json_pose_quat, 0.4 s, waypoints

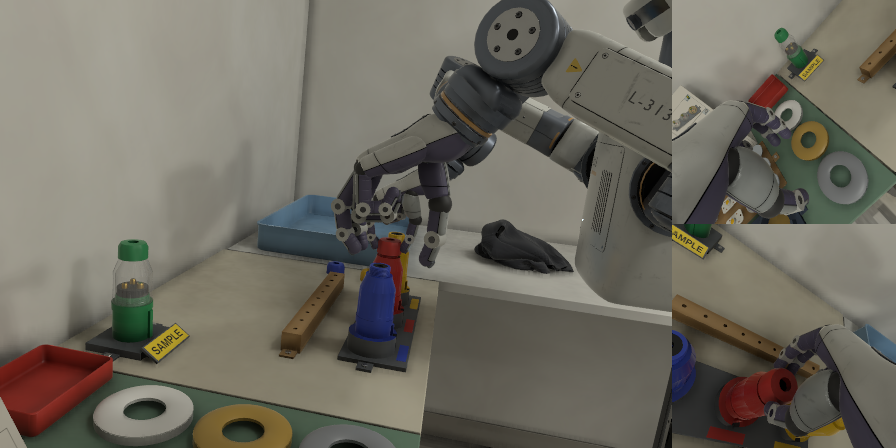R 449 -25 935, 0 0 -100, 98 -19 0, 35, tips 15 22 124, 24 72 125, 6 73 125, -10 43 56, -22 41 51. L 415 386 1033, 0 0 -100, -97 26 0, 59, tips 15 -10 124, 24 -84 126, 6 -84 126, -10 -40 66, -21 -39 60. Camera 374 938 1171, 17 -96 -21, -98 -20 9
{"right": {"position": [0.449, -0.025, 0.935], "rotation": [0.000, -0.770, -0.638, -0.003], "gripper": 0.035, "thumb": [0.015, 0.022, 0.124], "index": [0.024, 0.072, 0.125], "middle": [0.006, 0.073, 0.125], "ring": [-0.010, 0.043, 0.056], "little": [-0.022, 0.041, 0.051]}, "left": {"position": [0.415, 0.386, 1.033], "rotation": [0.001, 0.608, -0.794, -0.001], "gripper": 0.059, "thumb": [0.015, -0.010, 0.124], "index": [0.024, -0.084, 0.126], "middle": [0.006, -0.084, 0.126], "ring": [-0.010, -0.040, 0.066], "little": [-0.021, -0.039, 0.060]}}

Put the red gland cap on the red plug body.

{"right": {"rotation": [0.000, -0.823, -0.567, 0.002], "gripper": 0.039, "thumb": [0.014, 0.019, 0.124], "index": [0.024, 0.074, 0.125], "middle": [0.006, 0.076, 0.125]}, "left": {"position": [0.416, 0.386, 1.033], "rotation": [0.001, 0.608, -0.794, 0.000]}}
